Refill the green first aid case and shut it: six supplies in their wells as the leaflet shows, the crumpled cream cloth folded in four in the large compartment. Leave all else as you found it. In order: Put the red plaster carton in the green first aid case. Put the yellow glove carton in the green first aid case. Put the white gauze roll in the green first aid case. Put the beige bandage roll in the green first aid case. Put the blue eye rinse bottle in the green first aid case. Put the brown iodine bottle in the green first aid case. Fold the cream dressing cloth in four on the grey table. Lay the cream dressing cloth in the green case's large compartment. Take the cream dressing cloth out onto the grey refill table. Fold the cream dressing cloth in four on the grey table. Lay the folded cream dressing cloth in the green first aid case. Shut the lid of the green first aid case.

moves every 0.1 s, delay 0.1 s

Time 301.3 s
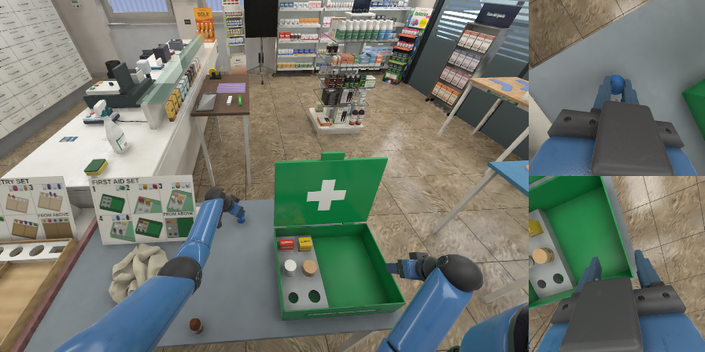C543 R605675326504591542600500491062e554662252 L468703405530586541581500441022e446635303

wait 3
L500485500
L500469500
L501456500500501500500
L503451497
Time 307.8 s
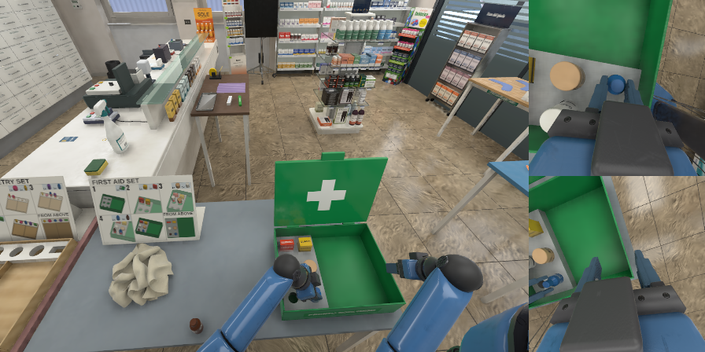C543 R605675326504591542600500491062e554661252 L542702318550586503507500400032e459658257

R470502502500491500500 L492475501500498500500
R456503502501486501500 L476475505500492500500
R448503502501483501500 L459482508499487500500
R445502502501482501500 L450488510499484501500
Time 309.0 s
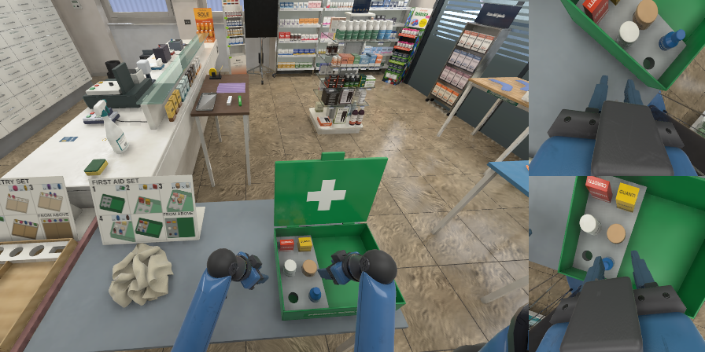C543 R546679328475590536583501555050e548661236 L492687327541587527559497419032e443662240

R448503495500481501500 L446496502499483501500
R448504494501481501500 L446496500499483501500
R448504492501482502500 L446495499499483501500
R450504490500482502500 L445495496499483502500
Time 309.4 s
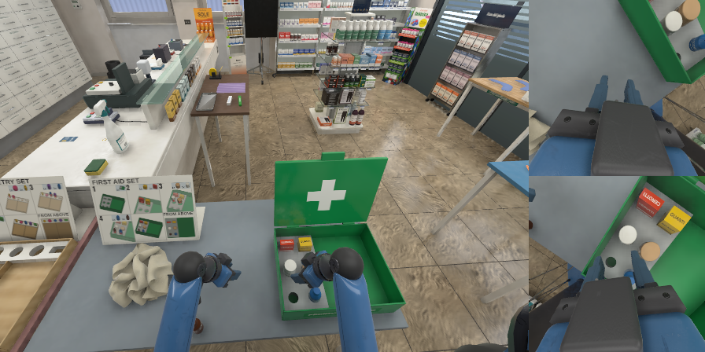C543 R523681326465589528565502576050e551661236 L468684328532588535577497436032e442662233

R451503489500481502500 L445495495499484502500
R451503488501481502500 L446495493499484501500
R451504486501482501500 L446495492499484501500
R452504484500482501500 L446496490499484501500
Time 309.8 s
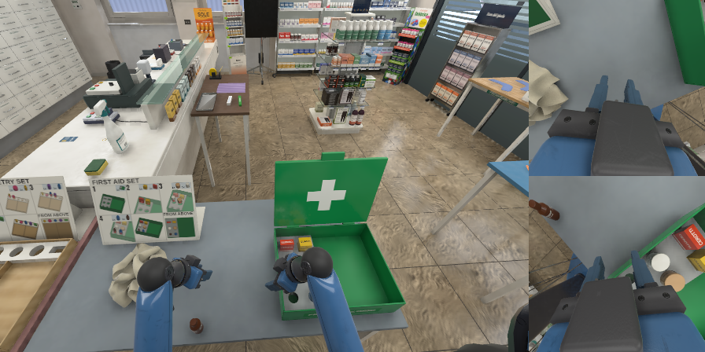C543 R501683321456588518541502591050e552661241 L444682326522589540590497457032e444661230

R453504482500481501500 L447496488499484501500
R454504481500481502500 L447495487499485501500
R454504480500482502500 L447495486499485502500
R455503479501482501500 L447495485499484502500
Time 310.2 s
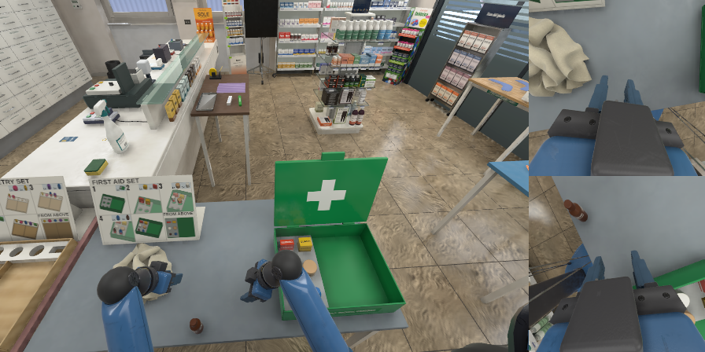C543 R480685313452588505515502599050e550662248 L421680321512589543598497479032e447661231

R455503479501481501500 L447495485499485501500
R455504479500481501500 L447496485499485501500
R455504479500482501500 L447496485499485501500
R457504479500483502500 L449496485499485501500
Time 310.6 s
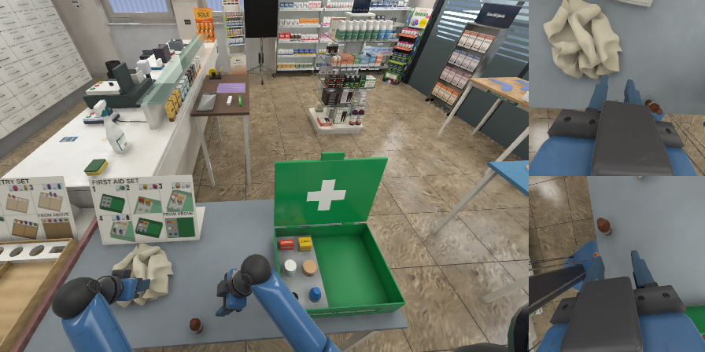C543 R461687303452587493487501599050e543661255 L398677314501590544600498502032e445662236

R460503481500483502500 L452495485499486501500
R468502485500487501500 L461496488499489501500
R477501489500491501500 L472498492499492501500
R489500494500495501500 L486499496
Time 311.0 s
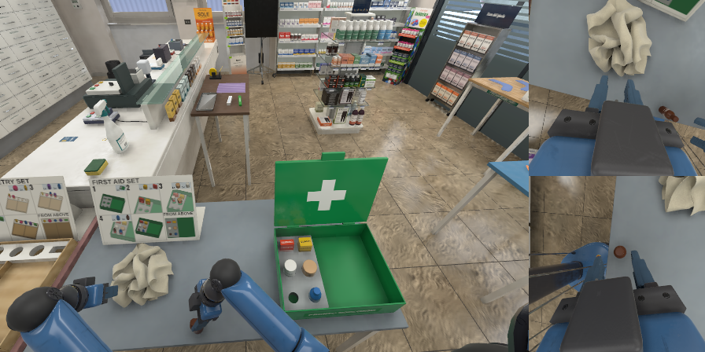C543 R444688295454587482464500593050e533659260 L379676308492590542598499521032e439662241

R497499499
R500499500500500500500 L500499499500499501500
hold
R500502500 L500500500500500500500
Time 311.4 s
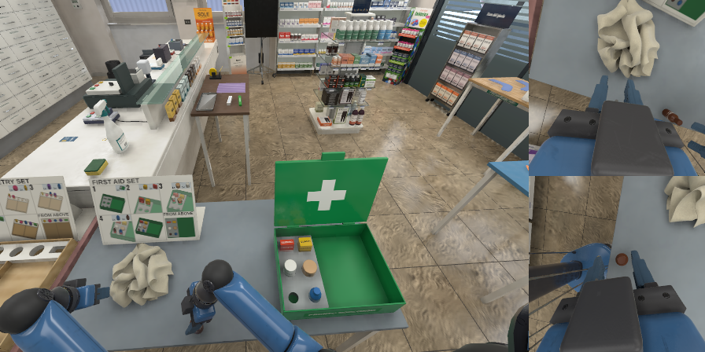C543 R441688293454586480460500592050e531659261 L375675307489590541597500525032e438662242

R500510501
R500519502
R499525502
R499526502
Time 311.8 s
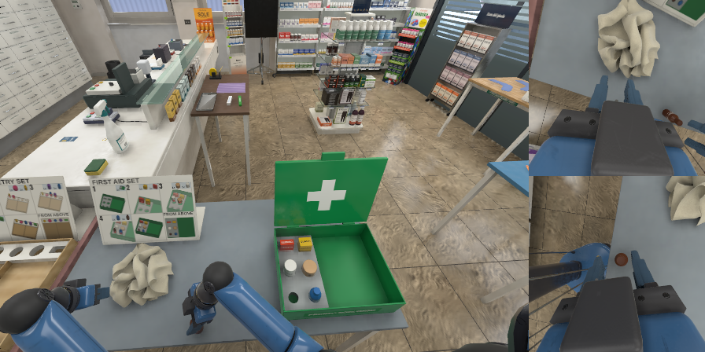C543 R441693294454587480460500592050e532659261 L375675307489591541597500525032e438662242

R500523502
R500517502
R500509501
hold
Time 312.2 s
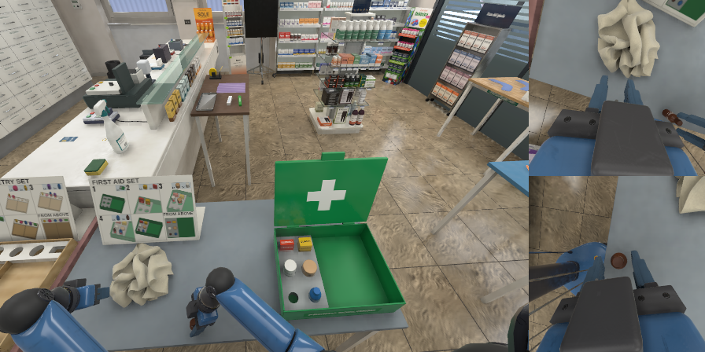C543 R441703295454586480460500592050e532659260 L375675307489591541597500525032e438662242

hold
R500500500500500500461
R500500500
hold
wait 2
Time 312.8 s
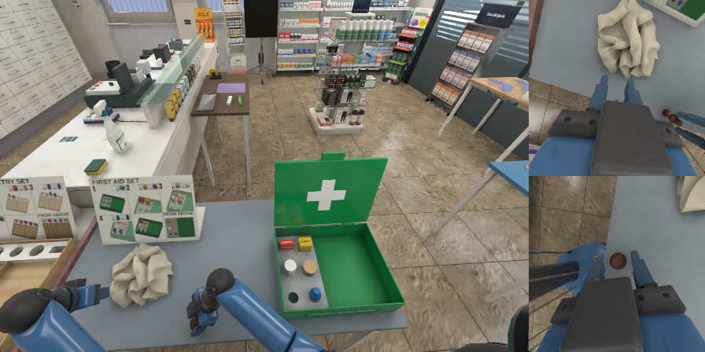C543 R441704295454586480460500592043e532659260 L375675307489590541597500525032e438662242

hold
hold
hold
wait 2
R500487500
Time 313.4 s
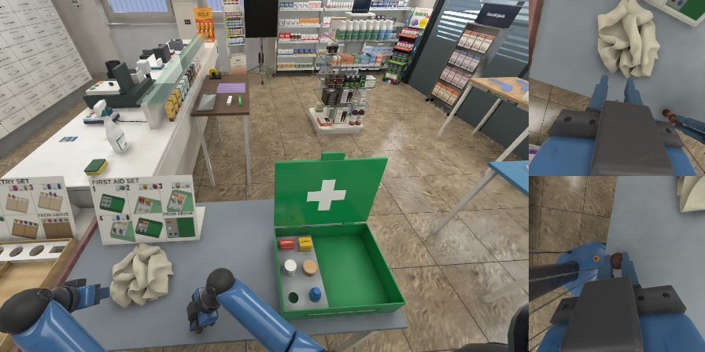C543 R441704295454586480460500592019e532659260 L375675307489591541597500525032e438662242

R500472500
R500460500
R501454500
R505451501500501499500
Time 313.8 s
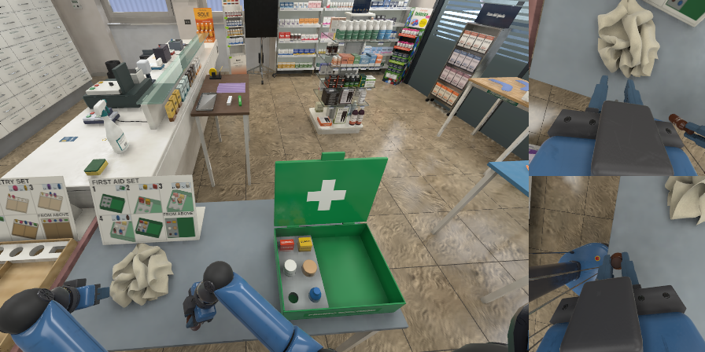C543 R441691295454586480460500592019e531659261 L375675307489590541597500525032e438662242

R512454503500502499500
R525466507500506500500
R539479510500510500500
R547490512499511500500
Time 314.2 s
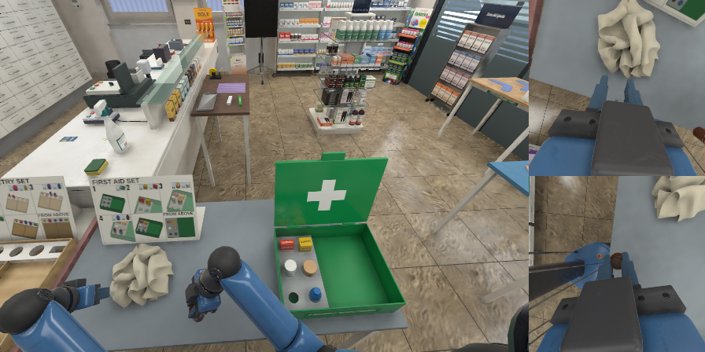C543 R449673297453587484466499594019e531658263 L375676307490591541597500525032e438662242

R549498513499511500500
R549501513500512500500
R550501512500512500500
R550501512500512500500
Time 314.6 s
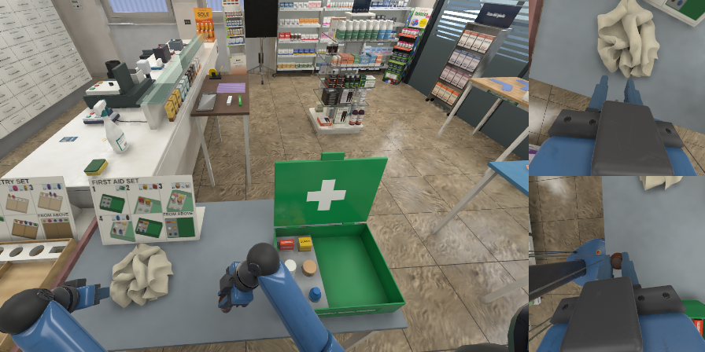C543 R470672303450586492483500599019e542661256 L375675307489590541597500525032e438662242

R549501513500512499500
R549501513500513499500
R550501513500513499500
R550501513500512500500
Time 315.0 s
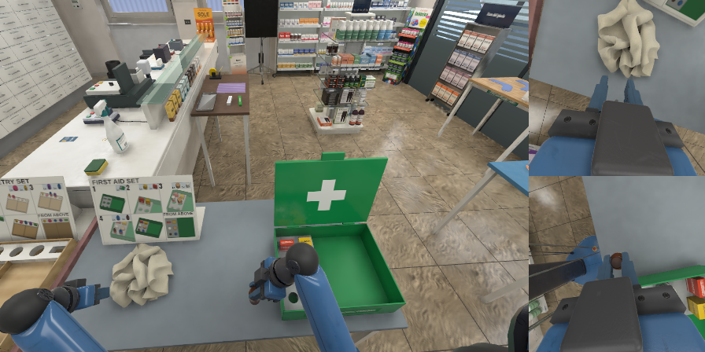C543 R491672308450586501502500600019e550662247 L375675307489590541597500525032e438662242

R550501513500512500500
R550503512500512499500
R547507512500511499500
R537516509500509499500
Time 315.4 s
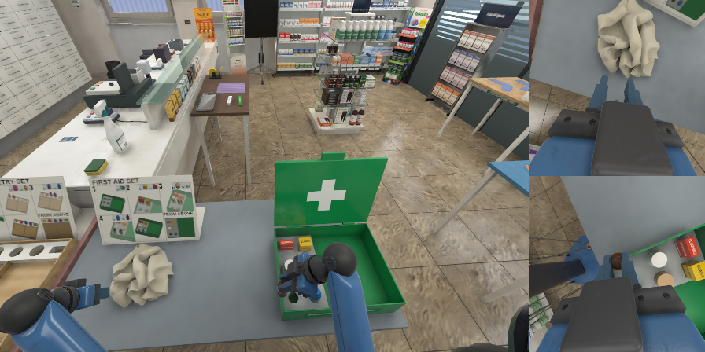C543 R513672314450586510519500598019e551661240 L375675307489590541597500525032e438662242

R526525506500507499500
R514531504
R506533501500502500500
R502530500
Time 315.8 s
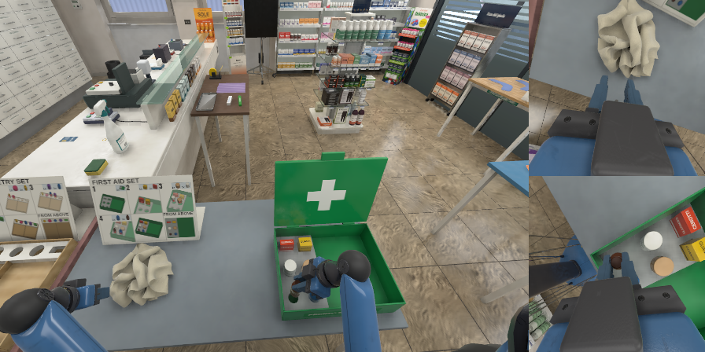C543 R522684317452586513527500596019e550661234 L375675307489590541597500525032e438662242

R500523500
R500512500
hold
hold
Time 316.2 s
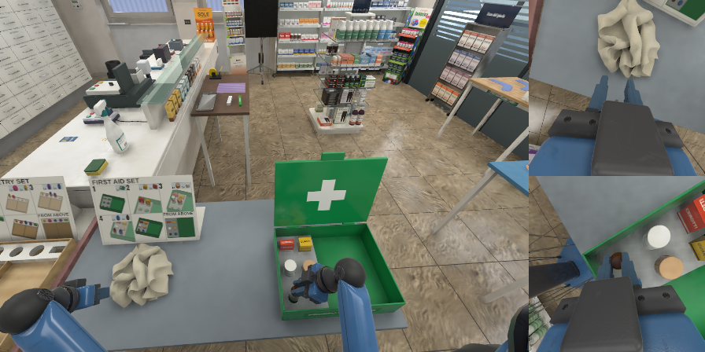C543 R523692317451586514528500596019e550660231 L375675307489591541597500525032e438662242

hold
R500501500
R500504500
R500505499
R500505499
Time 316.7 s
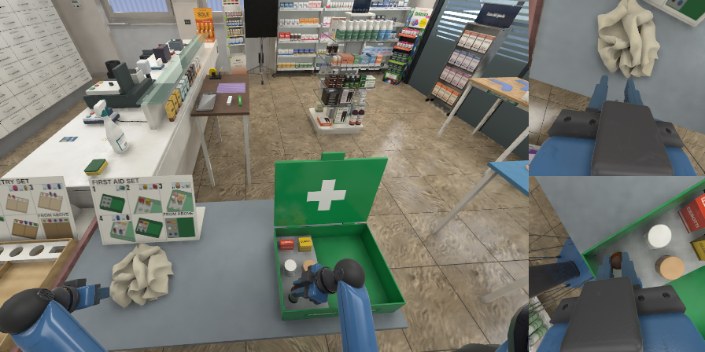C543 R523693317452586514528500596019e550660231 L375675307489591541597500525032e438662242

R500505500
R500505500
R500505500
R500505500
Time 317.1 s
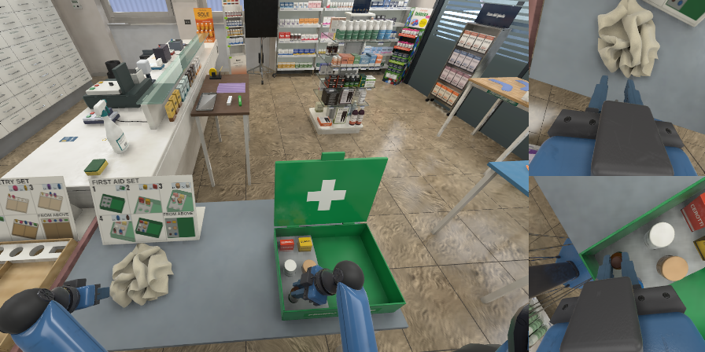C543 R523696316452586514528500596019e550660230 L375675307489590541597500525032e438662242

R500505500
R501506500500500499500
R501506500
R501506500
